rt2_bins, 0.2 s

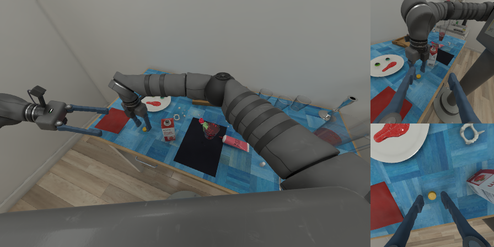R 474 187 39, 0 0 -100, -49 -87 0, 48. L 404 303 181, 6 -91 -41, -100 -6 0, 92. Camera 93 -5 567, 58 -4 -81, -7 -100 0

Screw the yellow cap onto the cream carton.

0 129 128 119 128 128 128 156 128 128 128 128 128 128 66
